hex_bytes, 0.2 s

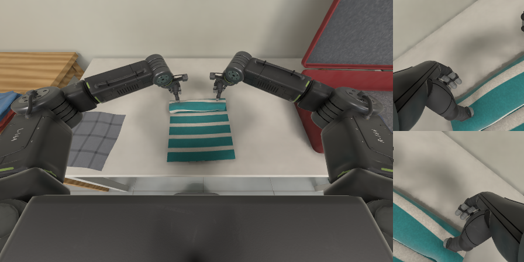R 92 469 462, -16 97 -18, -4 18 98, 46, tips 12 10 105, 18 68 105, 3 69 105, -11 69 102, -23 71 92. L -82 469 451, 18 97 -17, 4 -18 -98, 47, tips 13 -10 105, 18 -69 105, 3 -69 105, -11 -69 102, -23 -71 92. Base. Head 0 60. Camera 1285, 0 87 50, 100 0 0

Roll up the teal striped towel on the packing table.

7FB82E86682E8067F06B88008008008008008008008008008008008008008008007EE7E68617D98007F46C6800800800800800800800800800800800800800800800800800800800800
